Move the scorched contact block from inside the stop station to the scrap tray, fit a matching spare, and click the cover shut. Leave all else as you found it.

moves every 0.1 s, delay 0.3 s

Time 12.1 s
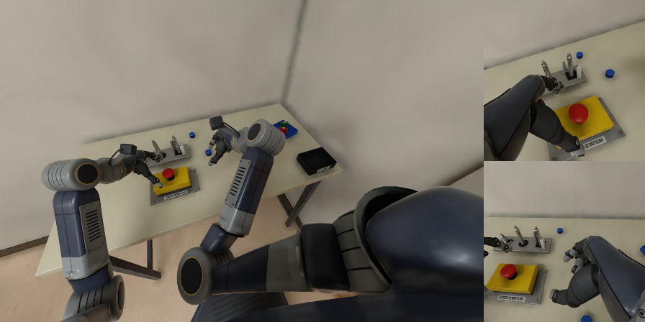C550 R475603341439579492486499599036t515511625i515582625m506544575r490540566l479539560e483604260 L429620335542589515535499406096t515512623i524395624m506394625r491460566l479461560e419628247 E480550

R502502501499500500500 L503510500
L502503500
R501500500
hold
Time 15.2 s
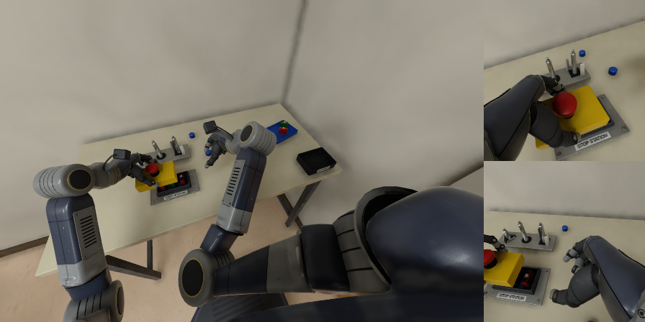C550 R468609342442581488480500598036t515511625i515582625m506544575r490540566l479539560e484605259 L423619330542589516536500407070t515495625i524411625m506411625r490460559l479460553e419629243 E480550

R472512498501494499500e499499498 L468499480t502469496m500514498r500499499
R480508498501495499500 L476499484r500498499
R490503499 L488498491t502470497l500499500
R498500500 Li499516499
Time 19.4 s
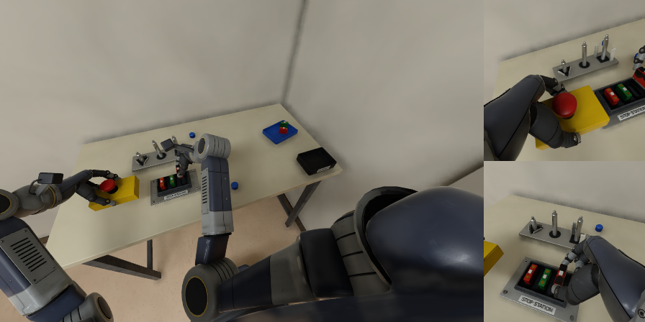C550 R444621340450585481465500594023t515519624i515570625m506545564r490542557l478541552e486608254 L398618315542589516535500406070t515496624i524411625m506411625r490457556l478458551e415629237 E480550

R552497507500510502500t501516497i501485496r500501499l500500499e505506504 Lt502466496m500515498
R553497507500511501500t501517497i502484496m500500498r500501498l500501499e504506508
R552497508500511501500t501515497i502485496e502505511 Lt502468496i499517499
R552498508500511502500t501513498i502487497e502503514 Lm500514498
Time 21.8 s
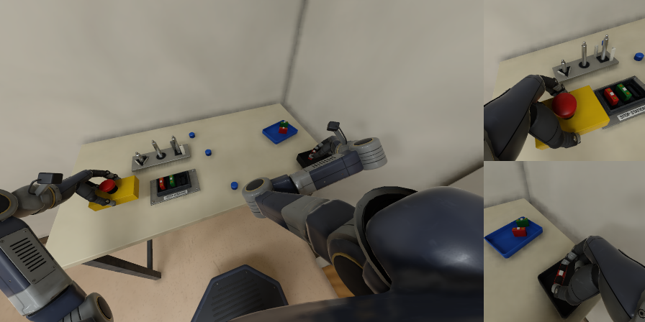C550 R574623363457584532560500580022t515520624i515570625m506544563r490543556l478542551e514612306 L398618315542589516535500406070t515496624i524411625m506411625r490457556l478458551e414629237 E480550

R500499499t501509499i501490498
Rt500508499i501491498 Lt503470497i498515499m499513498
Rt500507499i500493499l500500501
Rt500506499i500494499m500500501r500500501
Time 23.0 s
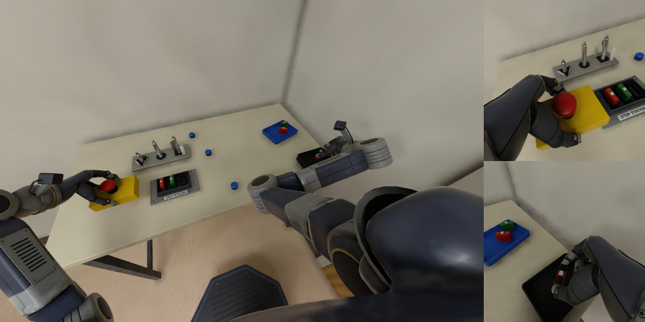C550 R580624365459585534564500577023t515520624i515571625m506544567r490542560l479541554e518612309 L398619315542589516535500406070t516496625i523411625m506411626r490457556l478458551e414629237 E480550

R500521498t501514497i502485496l500501498 Lt502460493
R499518498t501512498i501487497m500501498 Li499521498m500518497
R499514498t501511498i501489498r499501499
R500510498t501510498 Lt503463494i499520499m500517497
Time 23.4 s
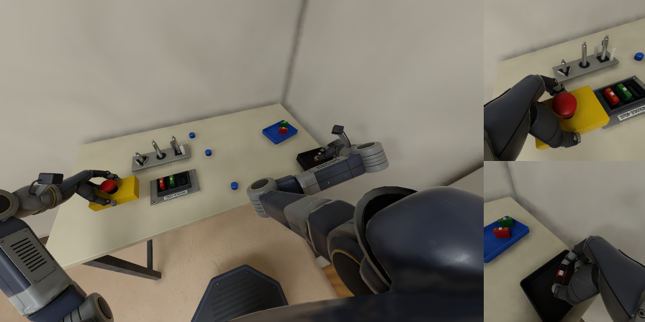C550 R580629364459585534563500577021t515521624i515570625m506544564r490542557l478541552e517613307 L398619315542589516535500406070t515496625i524411625m506411625r490457556l478458551e414629237 E480550

R500506499i502490498 Lt503465495i499518499m499516497
Rt500508499i501491498 Lt503467496m499515498
R501500499i501492498 Lt503469496i498516499m499514498
Lt502470497
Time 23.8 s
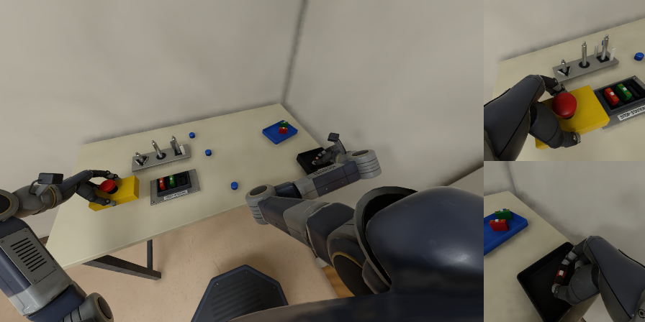C550 R579635364459585534563500577022t515520624i515571625m506545563r490543556l478542551e516616303 L398619315542589516535500406070t515496624i524411625m506411625r490457556l478458551e414629237 E480550

Rt501510498i501491498 Lt502471497m500513498
Rt500505499i500495499 Lt502472498i499515500
R500499499t500499500i500500501 Lm500512499
Rt500498500i500501500 Lt501472498
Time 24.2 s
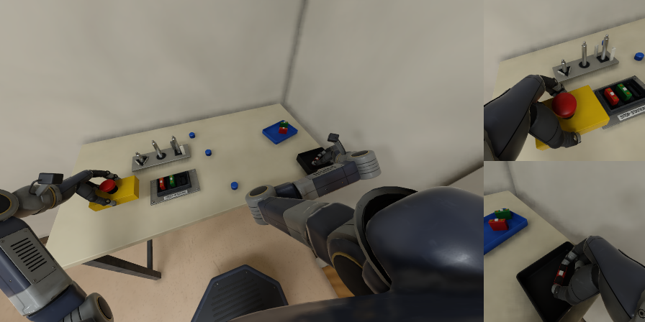C550 R579635364459585534563500577023t515520624i515570625m506545563r489543556l478542551e516616303 L398619315542589516535500406070t515496624i523411625m506411625r490457556l478458551e414629237 E480550

R500498500t500497500i500503500 Lt501470497i499516499m500513498
R501496500t500496500i500504500 Lt502464495i499519499m500516497
R501492499t500493500i500509500m500499503r500499502l500499501 Lt502461494i499521499m500518497
R501486499t500495500i500508500m500499507r501497504l501497503 Li499520499
R500481499m500498507r500499503l500499503e500491510 Lt503462494
R498480503500503500500m500499507r500497504l501498504e495489509
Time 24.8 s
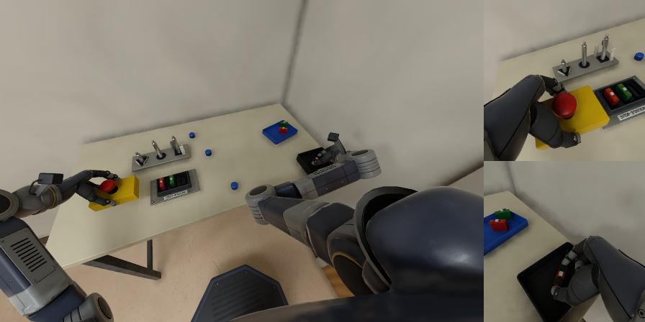C550 R579634364459585534563500577027t515517624i515573625m506545563r489543556l478542551e517616303 L398619315542589516535500406070t515496624i524411625m506411625r490457556l478458551e414629237 E480550

R494481510501507501500m500500505r500498504l501500505
R489485517501511501500 Lt502465495i499519499m500516498
R486491522501515501500
R484495524502517500500m500500501r500500502l500500502 Lt502467496i499517499m500515498
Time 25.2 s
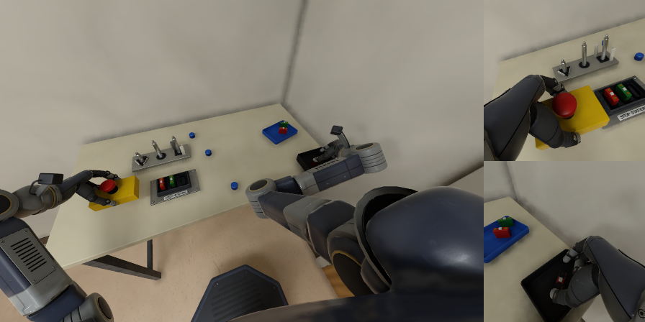C550 R579627365460585534565500576035t515512624i515581625m506543570r490541560l478540555e516613307 L398619315542589516535500406070t515496625i524411625m506411625r490457556l478458551e414629237 E480550

R485497525502517501500 Lt502468496
R485498525501517501500r500501501 Lt502469496m499514498
R485498525501517501500r500501501 Li499516499
R485499525501517501500
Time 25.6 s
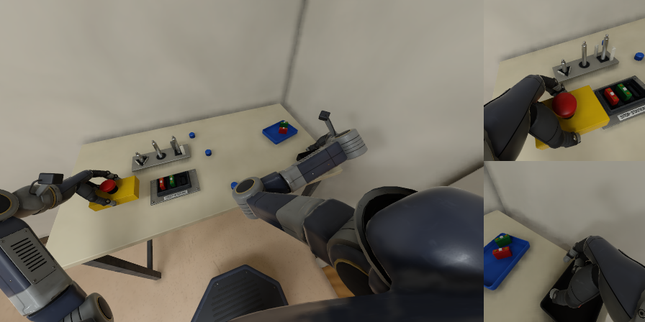C550 R574623374467583544580499560036t515512624i515581625m506543574r490539564l479539559e506609303 L398619315542589516535500406070t515496625i524411625m506411625r490457556l478458551e414629237 E480550

R484500525501517500500e483480498
R484502525500517500500 Lt502471497m500513498
R485503525499517500500 Li499515500
R485504526498517500500 Lt502472498m500512499
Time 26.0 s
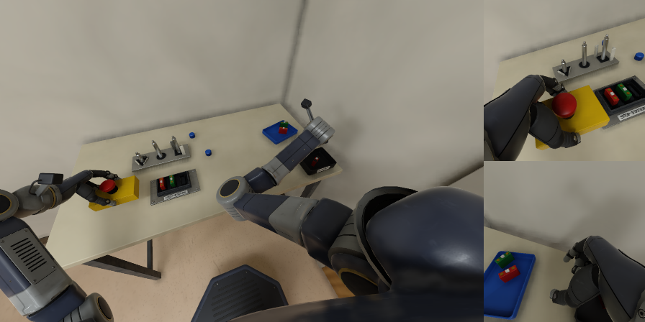C550 R567622386478582553593501538036t515512624i515581625m506543574r490540566l479539560e497602301 L398619315542589516535500406070t515496624i524411625m506411625r490457556l478458551e414629237 E480550

R485506526498517500500 Lt502473498i499514500
R486506526498517500500
R486506525499517500500 Lt502471497i499515499m500513498
R487506523499516500500 Lt502469497i499516499m500514498
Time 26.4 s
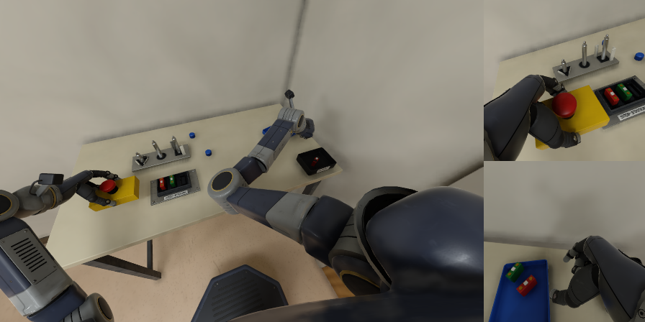C550 R560624398492583555599501513036t515512624i515581625m506543574r490540566l479539560e493595303 L398619315542589516535500406070t515496624i524411625m506411625r490457556l478458551e415629237 E480550

R488506520499514500500
R492503514499510500500
R497501505500504500500
hold
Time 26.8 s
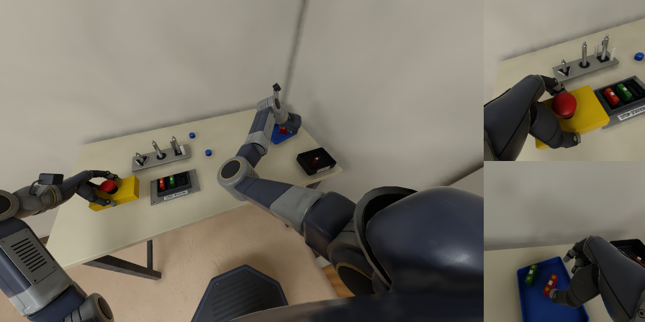C550 R554627410506585553599500488036t515512624i515581625m506543574r490540566l479539560e500593311 L398619315542589516535500406070t515496624i524411625m506411625r490457556l478458551e415629237 E480550

Lt503470497
hold
R501505499
R501514498
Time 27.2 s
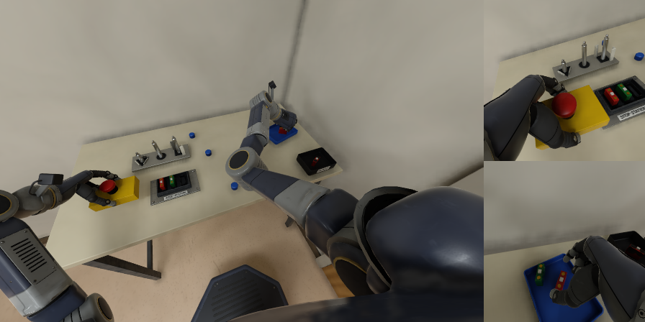C550 R552627413512585552598500479036t515512624i515581625m506543574r490540566l479539560e504591315 L398619314542589516535500406070t515496624i524411625m506411625r490457556l478458551e415629236 E480550

R501517498 Lt502471498i499515500m499513499
R501514498
R501508498
Lt502470497i499516500m500514498
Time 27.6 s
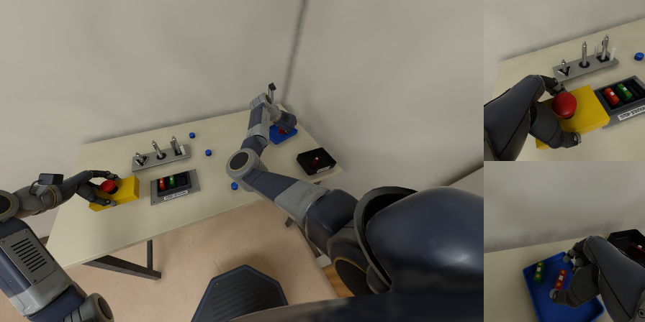C550 R552630413511585552598500479036t515512624i515581625m506543574r490540566l479539560e504592315 L398619314542589516535500406070t516496624i524411625m506411625r490457556l478458551e415629237 E480550

Lt502464495i498519499m500517497
Lt503461494i498521499m500518497
Lt503460493
R501500499t500508500i500492500
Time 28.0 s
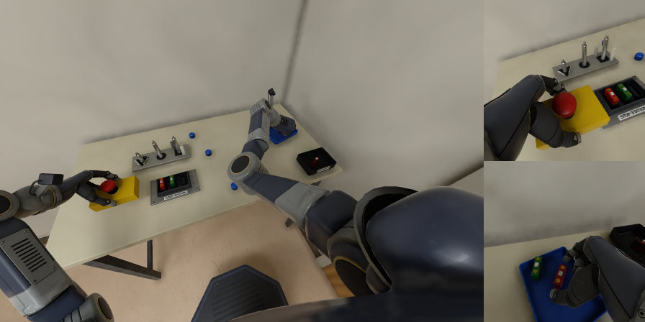C550 R552635413511585552598500479036t515512624i515581625m506543574r490540566l479539560e505594314 L398619314542589516535500406070t516496625i524411625m506411626r490457556l478458551e415629237 E480550

R501501499t501504500i501496500 Lt502461494
Rt501516498i501484498m500500498r500500498l500500498 Lt502463494
Rt500504500i500495500m500501500r500500501l501500500 Lt502465495i499520499m500517497
Rt500503500i500496500m500500501r500500501 Lt502466495i499519499m500516497
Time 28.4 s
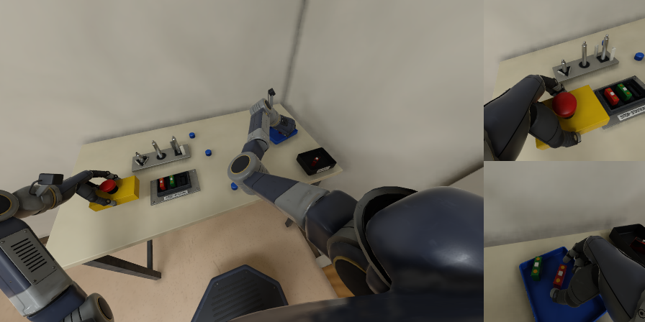C550 R552635413511585552598500479031t515515624i515578625m506543574r490540566l479539560e505594314 L398619315542589516535500406070t516495625i524411625m506411626r490457556l478458551e415629237 E480550

Rt500508499i501491499m500500501r500501500l501500500 Li499518499
Rt502523494i503477493m500500497r500500497l500500497 Lt501467496m499515498
R501498499t503534489i504467488m500500497
R501495499t503529491i504472490m500500497r500500497
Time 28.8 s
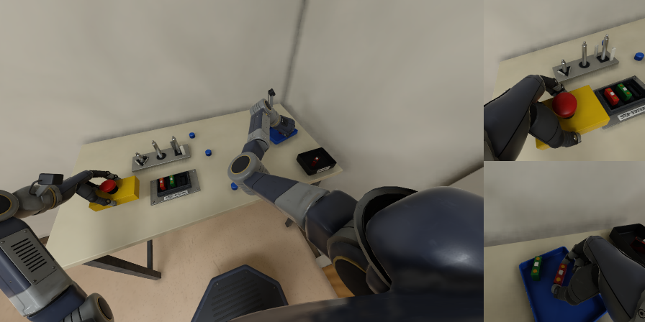C550 R552635413511585552598500479023t515520624i515573625m506543574r490540566l479539560e505594314 L398619315542589516535500406070t516496625i524411626m506411625r490457556l478458551e415629237 E480550

R500491499t502527492i505473491m500500497r500500497l501500498e497493502 Lt502468496i499517499m500514498
R500486499t502523494i504477494m500500497l501501498
R500481499t501519496i502481495m500500497r500500497l501501498 Lt502469496
R501478499t501515497i501484497m500500497r500500497l500500498
